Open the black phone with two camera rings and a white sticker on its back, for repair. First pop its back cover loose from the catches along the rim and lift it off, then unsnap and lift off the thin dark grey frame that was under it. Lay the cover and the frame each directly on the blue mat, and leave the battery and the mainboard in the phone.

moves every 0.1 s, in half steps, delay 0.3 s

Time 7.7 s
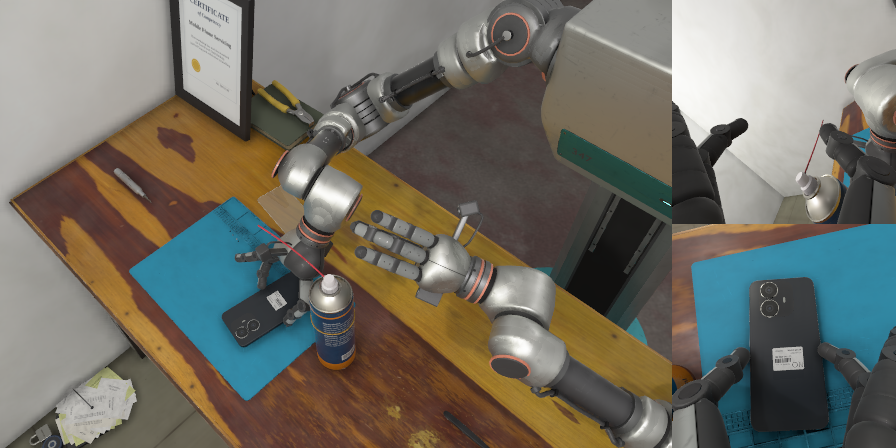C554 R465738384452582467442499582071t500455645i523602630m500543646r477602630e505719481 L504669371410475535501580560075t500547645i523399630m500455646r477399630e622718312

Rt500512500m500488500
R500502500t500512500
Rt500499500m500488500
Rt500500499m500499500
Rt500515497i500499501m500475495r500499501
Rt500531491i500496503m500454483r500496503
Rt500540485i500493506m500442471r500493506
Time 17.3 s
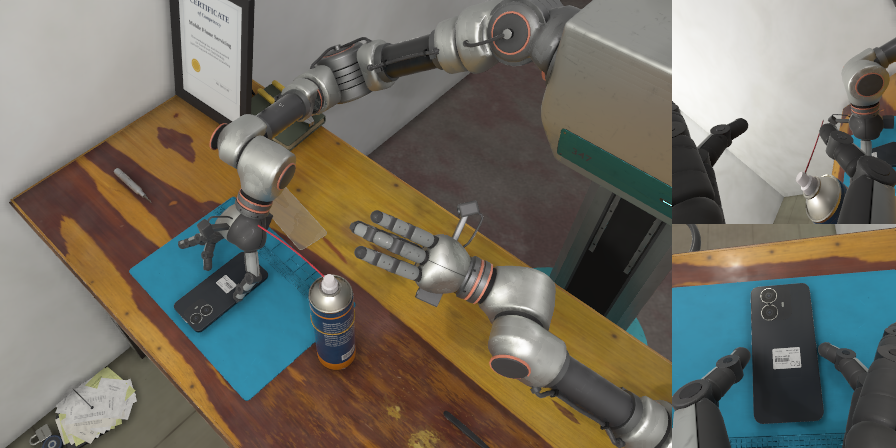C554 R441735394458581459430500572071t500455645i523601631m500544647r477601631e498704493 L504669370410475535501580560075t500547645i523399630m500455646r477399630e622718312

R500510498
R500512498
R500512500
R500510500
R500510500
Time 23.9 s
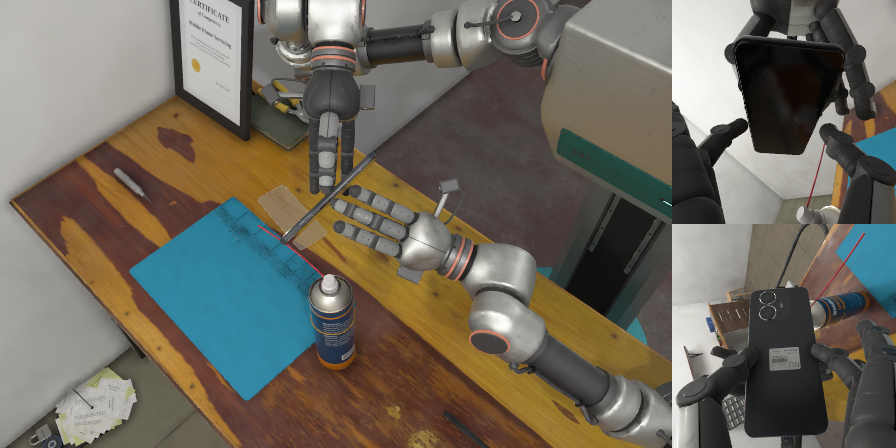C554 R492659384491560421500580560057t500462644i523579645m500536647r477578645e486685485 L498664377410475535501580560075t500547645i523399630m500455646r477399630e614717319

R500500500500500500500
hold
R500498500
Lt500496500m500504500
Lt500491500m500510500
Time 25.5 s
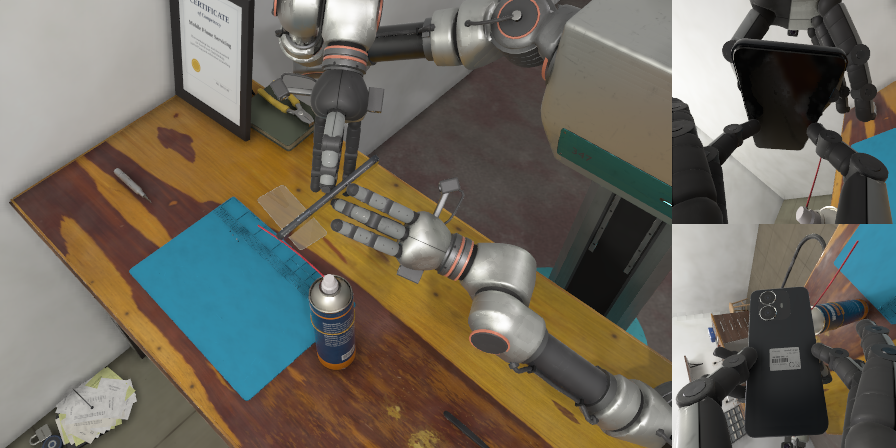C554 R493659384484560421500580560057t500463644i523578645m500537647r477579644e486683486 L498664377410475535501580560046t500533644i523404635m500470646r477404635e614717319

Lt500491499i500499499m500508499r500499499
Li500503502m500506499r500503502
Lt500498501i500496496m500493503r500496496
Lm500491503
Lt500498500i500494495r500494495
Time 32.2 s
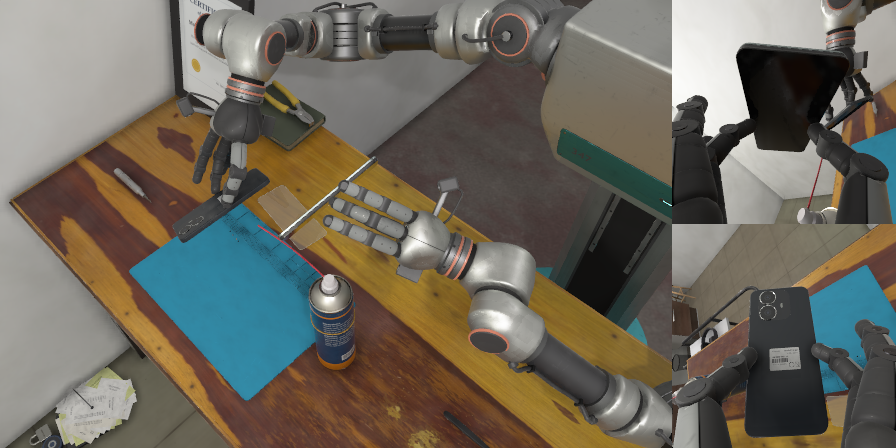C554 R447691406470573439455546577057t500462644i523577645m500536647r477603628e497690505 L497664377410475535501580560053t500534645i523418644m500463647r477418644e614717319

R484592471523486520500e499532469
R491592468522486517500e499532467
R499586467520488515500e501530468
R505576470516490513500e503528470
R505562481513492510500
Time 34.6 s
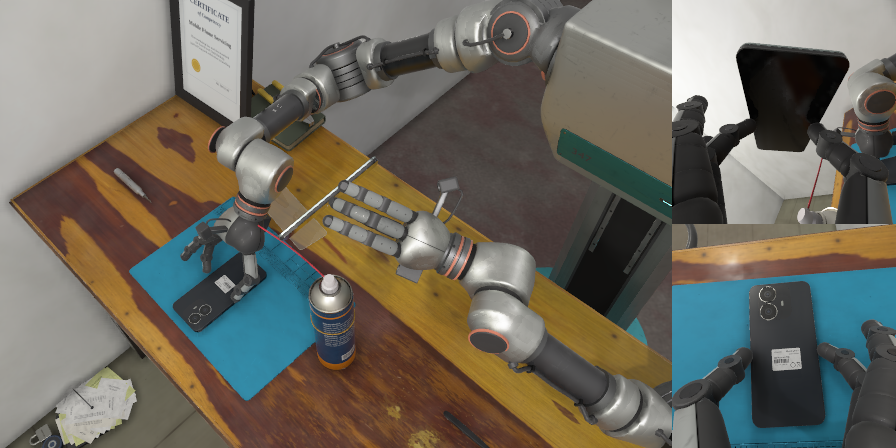C554 R440736394458581459430500572069t500457644i523586641m500544647r477604628e498703494 L497664377410475535501580560053t500534645i523418644m500463647r477418644e614717319

R501412533481510481500e500474528
R509406532479510477500i500504497e498470526
R514402528478510474500e498470524
R519406523478510474500e498476516
R524408516478512472500e495480507
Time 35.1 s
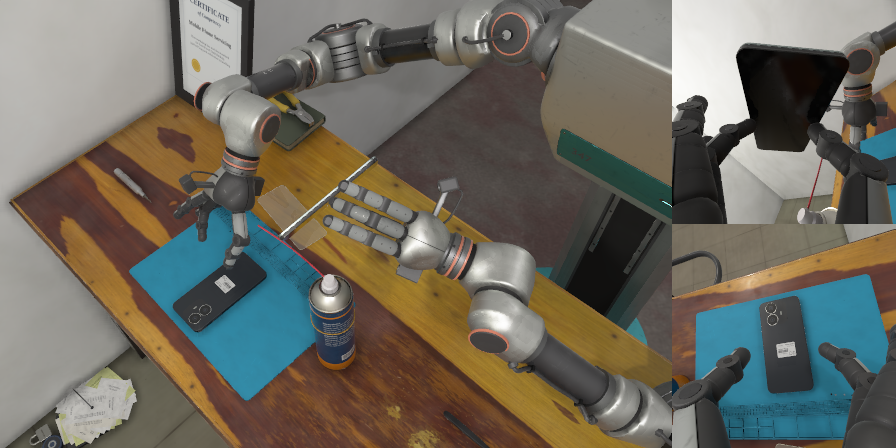C554 R441713402467579449439524575071t500455645i523602630m500544647r477603629e497695501 L497663377410475535501580560053t500534645i523418644m500463647r477418644e614717319

R531412511480512471500e493484503
R535414507480510471500e492486497
R540416502480508471500
R545416497483508469500
R552416492484508469500
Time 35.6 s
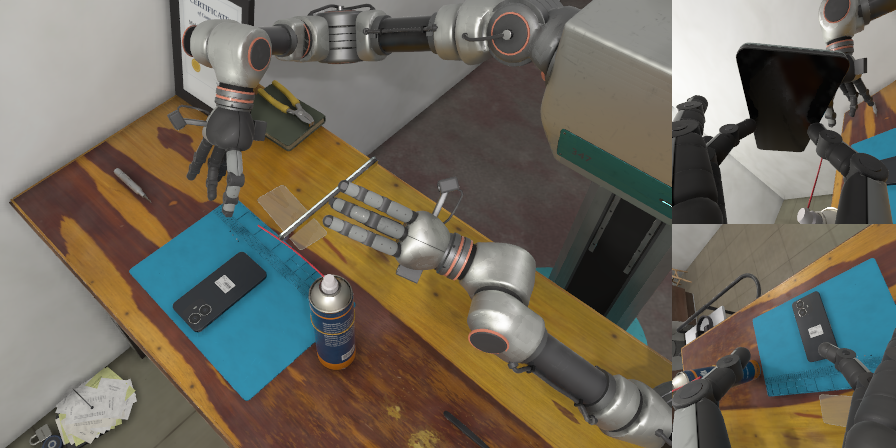C554 R448690406480575437455550574071t500455645i523603629m500544647r477603629e496690503 L497664377410475535501580560053t500534645i523418644m500463647r477418644e614717319

R557418486484508469500
R564424479486508470500
R571430470488506472500e481490469
R576440463490504476500
R578454455491504478500
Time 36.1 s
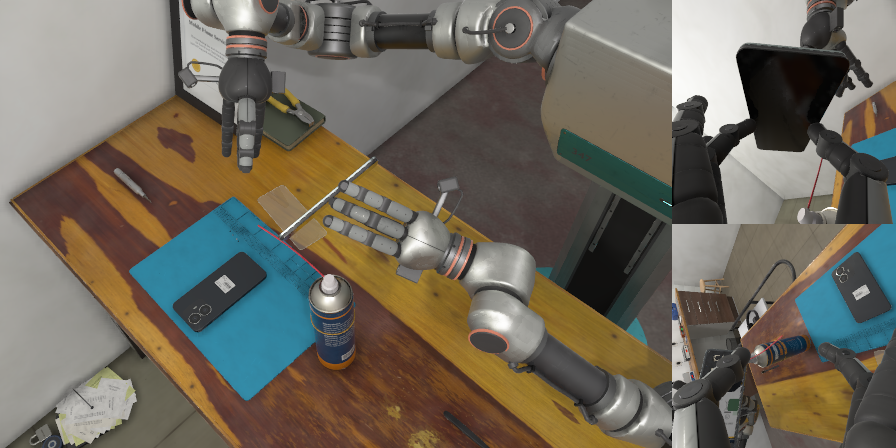C554 R462667404495568427479571567071t500455645i523603629m500544647r477603629e493685501 L497664377410475535501580560053t500534645i523418644m500463647r477418644e614717319

R574476451493502483500
R569496448492500485500
R556512452
R540522462499500496500
R526520474
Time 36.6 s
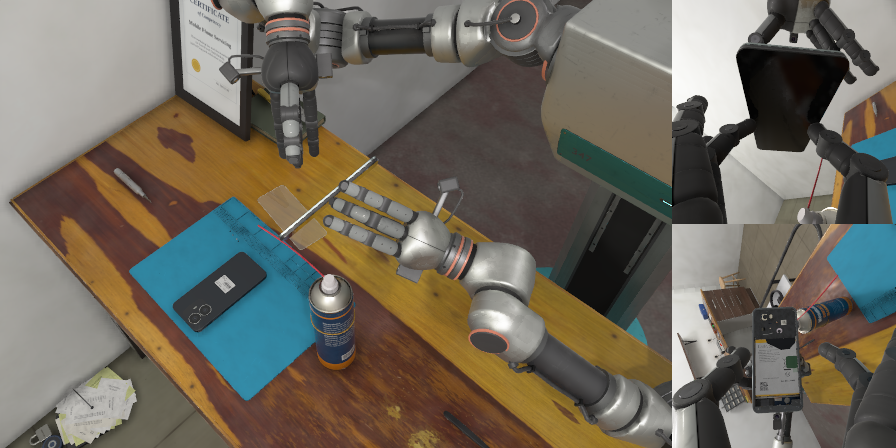C554 R483655392504562421497579562071t500455645i523603629m500544647r477603629e487682492 L497664377410475535501580560053t500534645i523418644m500463647r477418644e614717319

R519514483
Re500510488
R502502498
hold
R500500500
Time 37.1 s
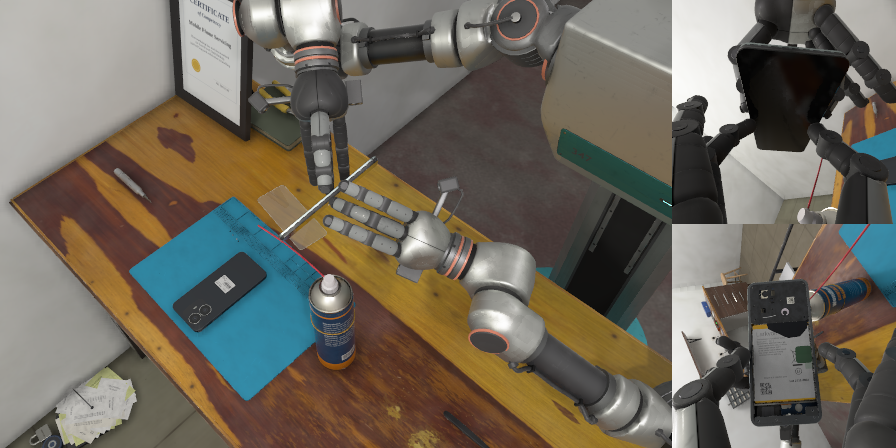C554 R492659384506561421500579561071t500455645i523603629m500544647r477603629e486686486 L497664377410475535501580560053t500534645i523418644m500463647r477418644e614717319

Rt500502500m500497500
Rt500508500m500492500
Rt500511500m500488500
Rt500511500m500488500
R500500500t500512500m500489500
Rt500506499m500489498r500499501
Rt500521494i500497503m500466489r500497503
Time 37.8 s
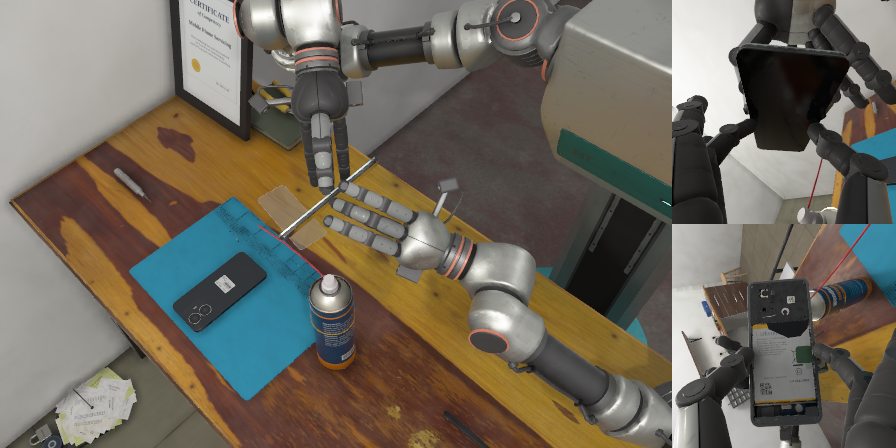C554 R492659384506560421500580561057t500461645i523603629m500536647r477603629e486687484 L497664377410475535501580560053t500534645i523418644m500464647r477418644e614717319

Rt500535486i500494505m500448473r500494505
Rt500540483i500493506m500444468r500492506
Ri500494505r500493505
Rt500539484i500494505r500494505
Ri500493505r500493504
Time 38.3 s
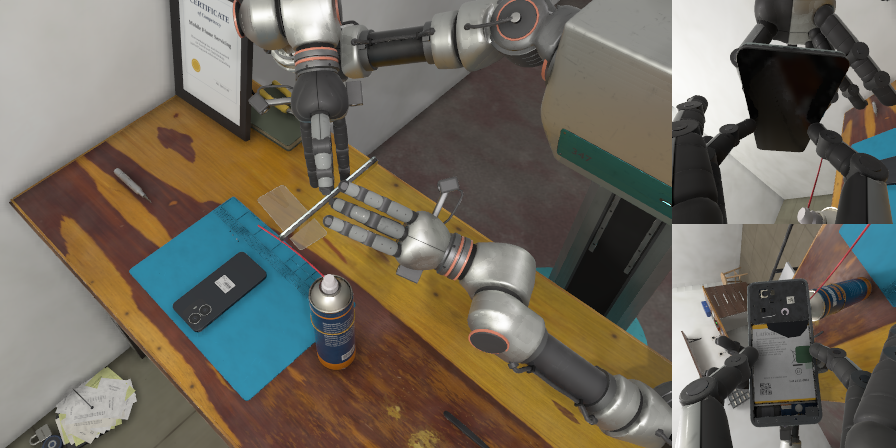C554 R492659384506561421500579561053t500464645i523599632m500535647r477599632e486686484 L497664377410475535501580560053t500534645i523418644m500463647r477418644e614717319

Rr500493504
Rr500507494
Rr500515489
hold
hold
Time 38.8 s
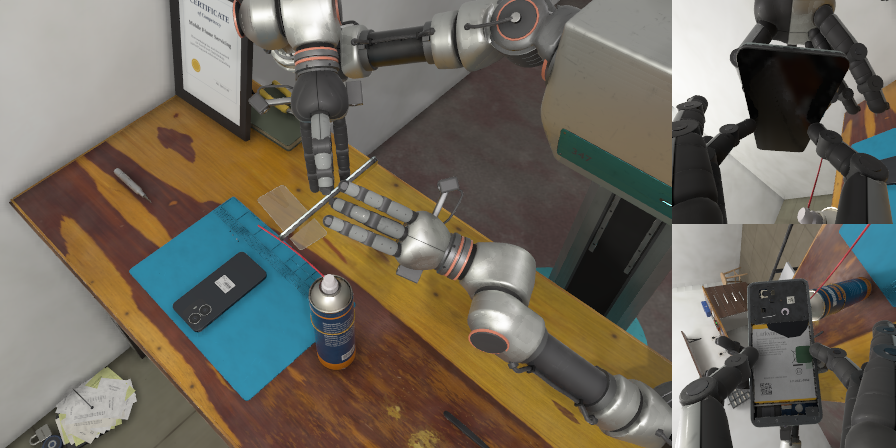C554 R492659384506561421500579561053t500464645i523590639m500535647r477588640e486686484 L497664377410475535501580560053t500534645i523418644m500464647r477418644e614717319

hold
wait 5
R498498502
R493496505
R491492509
R488492510
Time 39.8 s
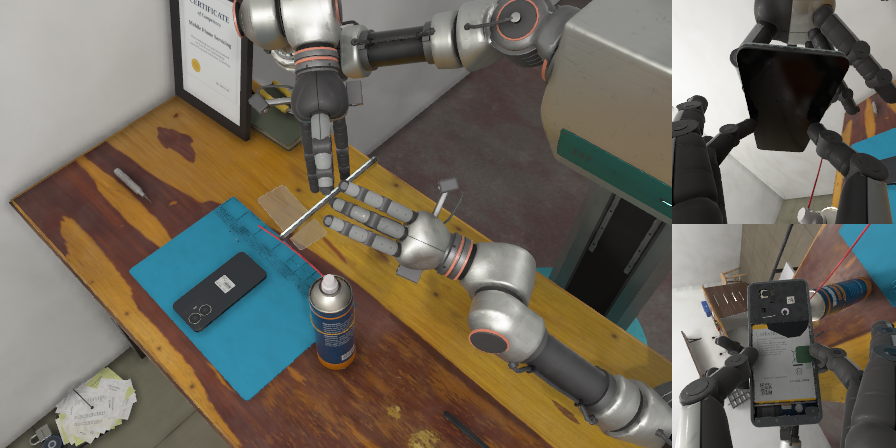C554 R492659384506561421500579561053t500464645i523590640m500535647r477603628e486686484 L497664377410475535501580560053t500534645i523418644m500464647r477418644e614717319

R486490514
R488488514
R488488514
R488490514
R493494509
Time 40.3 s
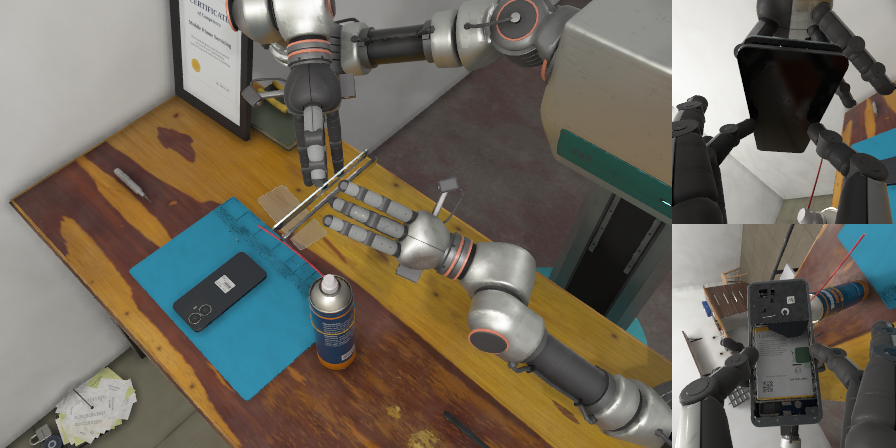C554 R489657386507561421500580561053t500464645i523590640m500535647r477603628e486686486 L497664377410475535501580560053t500534645i523418644m500464647r477418644e614717319

hold
hold
hold
R491494509500500502500
R477490521501500504500
R465496533503498507500
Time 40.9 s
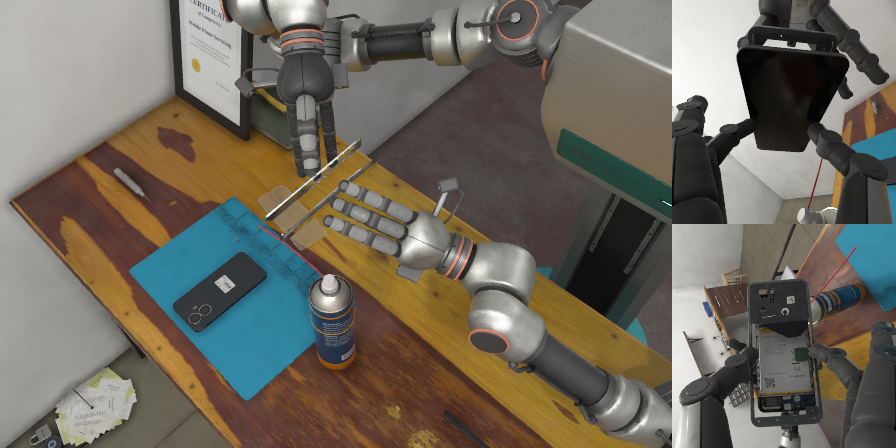C554 R487656388506560421500580561053t500464645i523590640m500535647r477603628e487684488 L497664377410475535501580560053t500534645i523418644m500464647r477418644e614717319

R453506539503498509500
R443524542504498513500
R435542541508498515500
R433558538509496520500e521518532
R434568534509496522500e522526526
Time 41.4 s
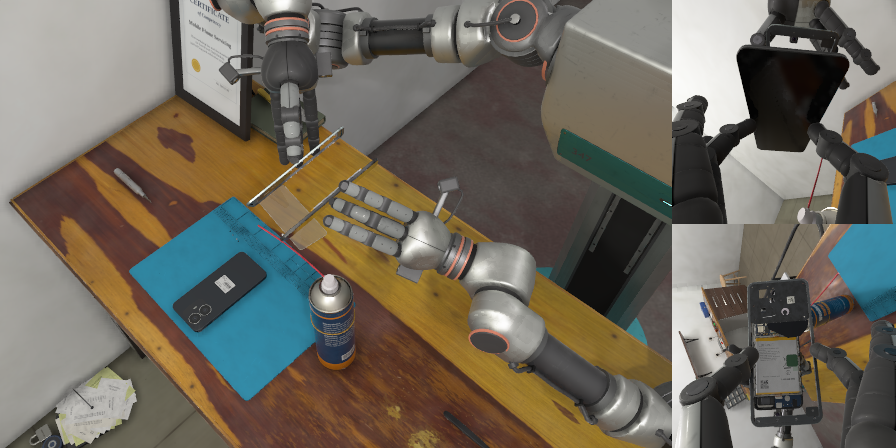C554 R480655395504562422496579562053t500464645i523590640m500535647r477603628e488683493 L497664377410475535501580560053t500534645i523418644m500464647r477418644e614717319

R439574529511496522500
R441578525512494524500
R442580521514494526500
R445580518516494527500
R447582516518492527500
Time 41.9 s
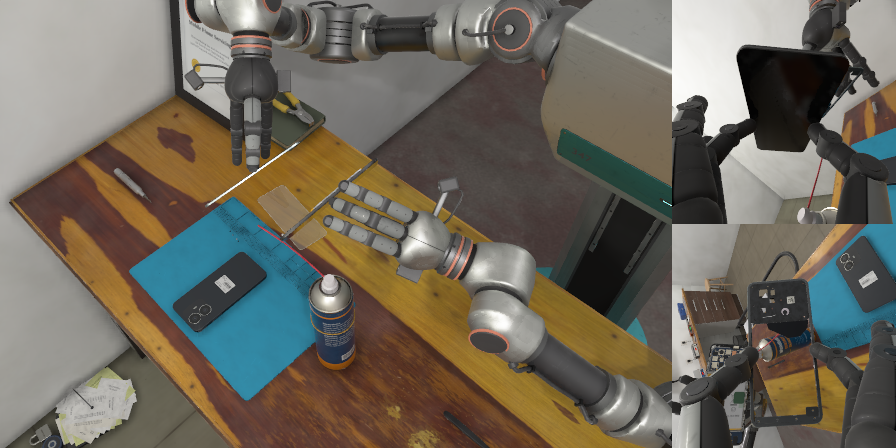C554 R462671405496568427479571567053t500464645i523590640m500535647r477603628e494688501 L497664377410475535501580560053t500534645i523418644m500464647r477418644e614717319

R447584516518490527500
R447584514518490527500e510518502
R448584510520490529500
R450584509522490528500
R450582509522490526500
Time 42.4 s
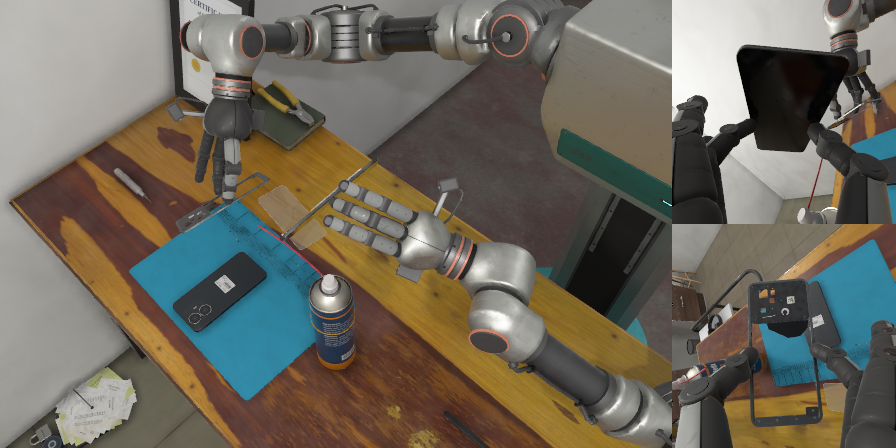C554 R446694410484575436457553573053t500464645i523590640m500535647r477603628e498692505 L497664377410475535501580560053t500534645i523418644m500464647r477418644e614717319

R450582507522490526500
R451584503522490526500
R453580501521490523500e499522478
R458572500519490519500e498524473
R472558498516492515500
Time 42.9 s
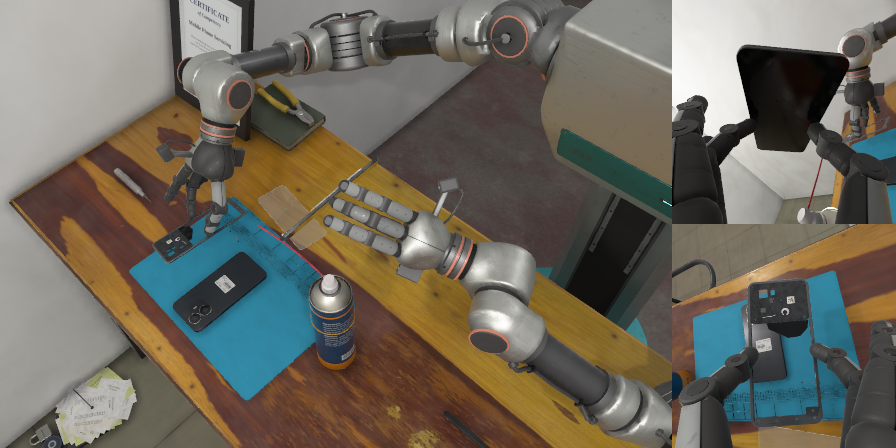C554 R431718413470581450439524576053t500464645i523590640m500535647r477603628e499695504 L497664377410475535501580560053t500534645i523418644m500464647r477418644e614717319

R484544498512496512500
R494532499
R498522500502500502500
R500512500
hold
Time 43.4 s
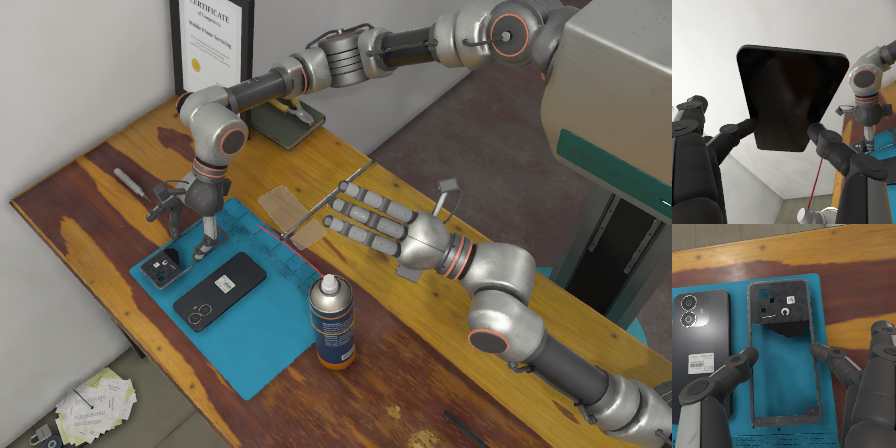C554 R421737414460583461431501572053t500464645i523590640m500535647r477603628e499700499 L497664377410475535501580560053t500534645i523418644m500464647r477418644e614717319

hold
Rt500521494m500467489
R500500498t500499500m500499500
Rm500501500
Rt500498500m500502500
R500498500t500497500m500503500
R500496500t500496500m500504500
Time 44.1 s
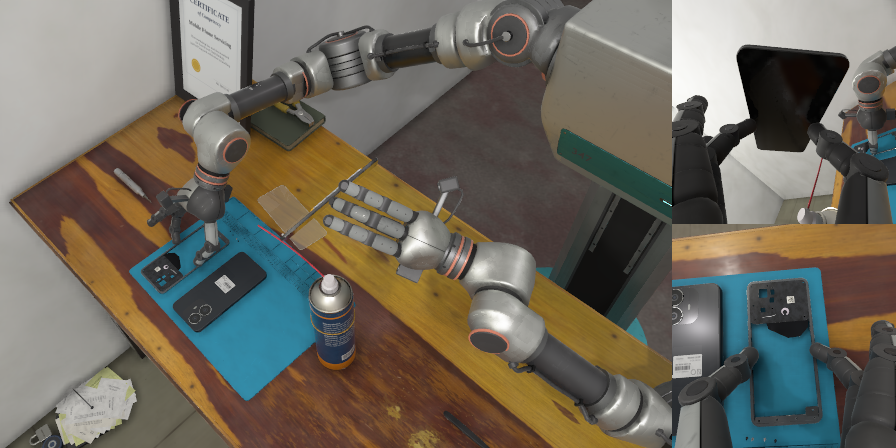C554 R421739414460583461431500572054t500464645i523590640m500535647r477603628e499701499 L497664377410475535501580560053t500534645i523418644m500464647r477418644e614717319

R500484500t500492500i500505496m500508500
R502472500498500500500i500509493r500499500
R510460502493504495500i500509493
R522452501488506488500i500509493
R533438499482508483500i500506495r500501500e504490517
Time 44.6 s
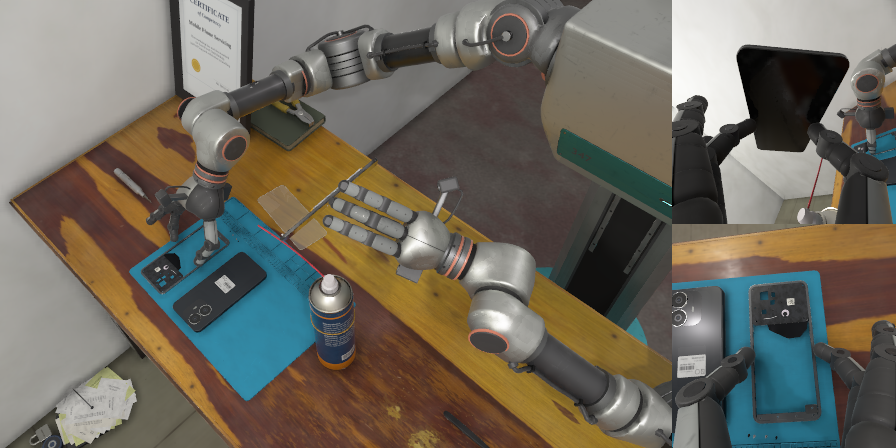C554 R421737414460583461431500572064t500459645i523591638m500540647r477603628e499700499 L497664377410475535501580560053t500534645i523418644m500464647r477418644e614717319

R543426498479510481500r500500501e504490517
R547420495477510476500r500500501
R550420493478512474500i500501499
R550418491480512475500
R550420491480510475500
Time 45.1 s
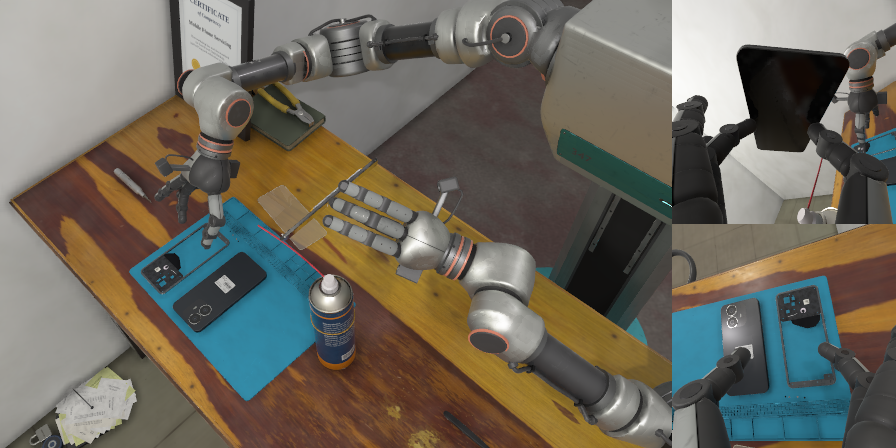C554 R430720413468581451438520576071t500455645i523602630m500544647r477603628e499697503 L497664377410475535501580560053t500534645i523418644m500464647r477418644e614717319

R550418489478510472500e496494497
R550418488480510473500e493494493
R553418486482508473500e489492490
R553418484482508471500
R553418482484508471500
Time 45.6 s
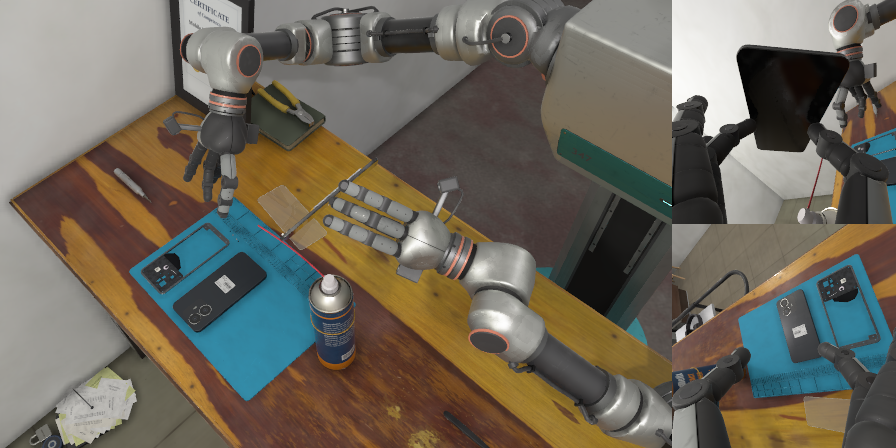C554 R445696410482576437457551574071t500455645i523602629m500544647r477602630e498693505 L497664377410475535501580560053t500534645i523418644m500464647r477418644e614717319

R556420480486506474500
R558424479486506476500
R557426474488506476500
R559428471489504478500
R564432467489504478500e479486464
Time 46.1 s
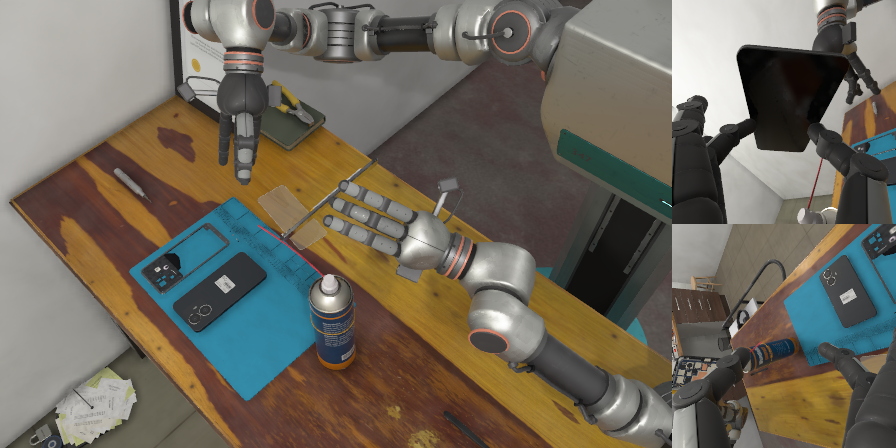C554 R459675406494570429476568569071t500455645i523602629m500544647r477602630e495689502 L497664377410475535501580560053t500534645i523418644m500464647r477418644e614717319

R569442460491504480500e478492458
R570454454493502483500
R566476451492500485500
R560498453494500489500
R547514459497500493500
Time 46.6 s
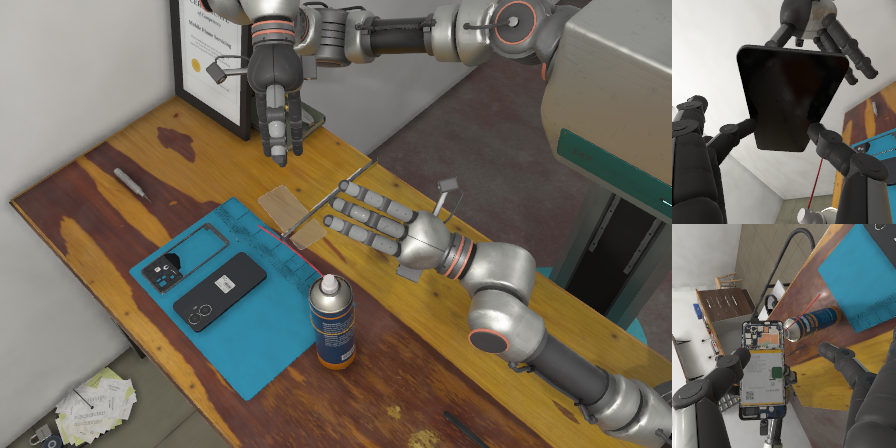C554 R477657396503563423494577563071t500455645i523602629m500544647r477602630e489684494 L497664377410475535501580560053t500534645i523418644m500464647r477418644e614717319

R535520467
R524518475
R517512484
hold
R502500498
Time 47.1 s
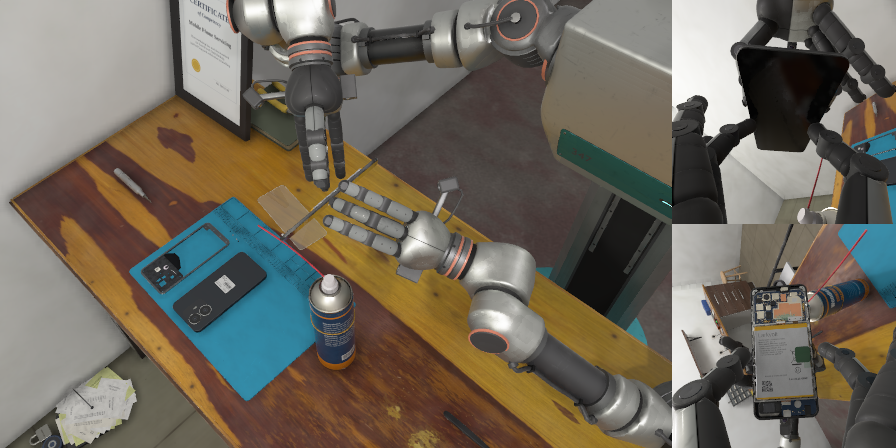C554 R491659384508560421500580561071t500455645i523602629m500544647r477602630e486686485 L497664377410475535501580560053t500534645i523418644m500464647r477418644e614717319

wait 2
Rt500503500m500498500
R500500500t500508500m500492500
Rt500512500m500489500
Rt500512500m500488500
Rt500499500m500488500
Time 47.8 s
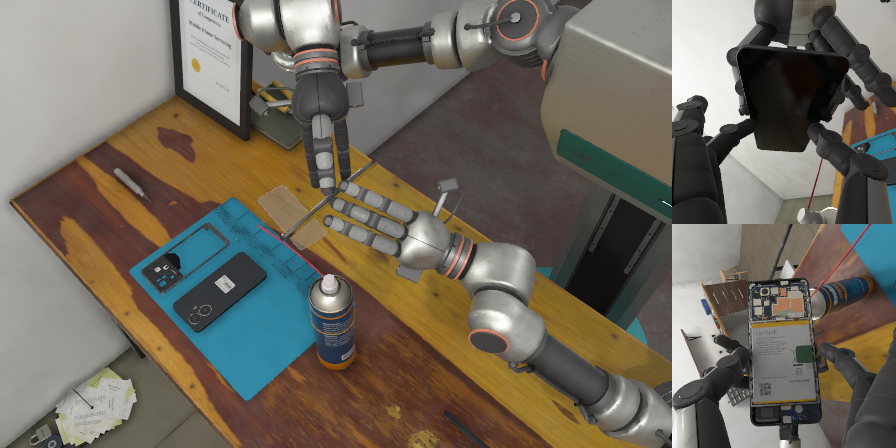C554 R492659383508560421500580561070t500456645i523602629m500543647r477602630e486687484 L497664377410475535501580560053t500534645i523418644m500464647r477418644e614717319

R500502498t500506499i500499501m500490498
Rt500506499i500496503m500489497r500498501
R500500498t500508499i500495504m500489497r500498502
Rt500509499i500494504m500487497r500497502
Rt500509498i500496503m500485496
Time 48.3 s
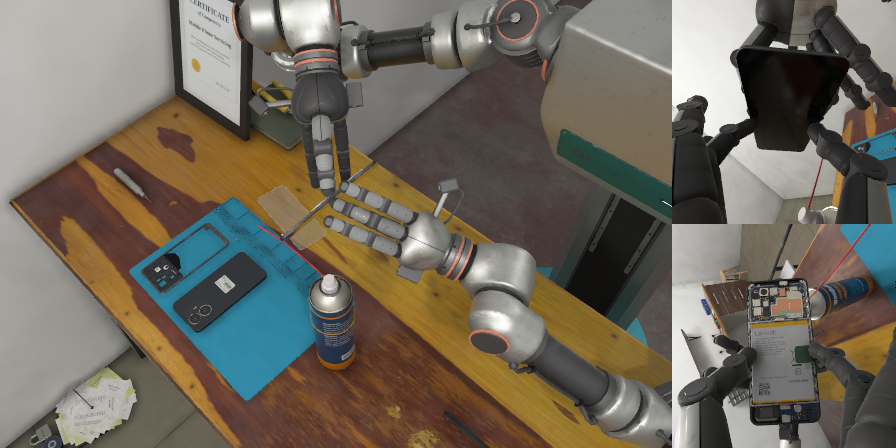C554 R492660383508560421500580561054t500463645i523602630m500534648r477602630e486687484 L497664376410475534501580560053t500534645i523418644m500464647r477418644e614717319

R500500500500500500500t500510498i500497503m500484496r500499500
Rt500511498m500482496r500496503
Rt500512498i500497502m500481495
Ri500498501m500479495r500496503
Rt500513497m500478494r500497502
